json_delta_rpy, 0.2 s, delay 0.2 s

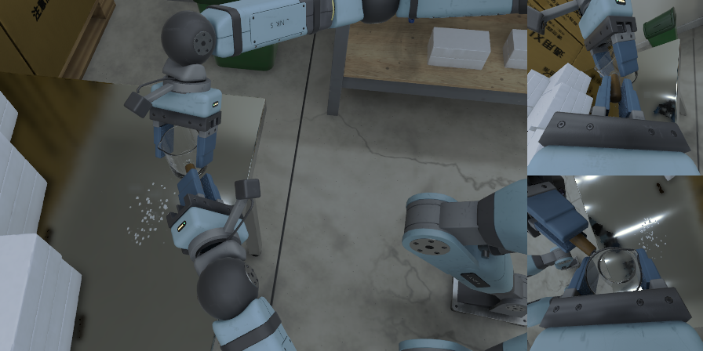R 698 -10 922, 4 62 -79, 98 -18 -9, 61. L 661 53 938, 48 -87 -14, -63 -22 -75, 16. Camera 475 363 1550, 13 -48 -87, -98 -17 -5

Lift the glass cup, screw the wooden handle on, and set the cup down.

{"right": {"grip": 0.58}, "left": {"position": {"x": 0.0, "y": -0.1, "z": -0.3}, "rotation": {"roll": 12.2, "pitch": -19.7, "yaw": -5.8}, "grip": 0.11}}
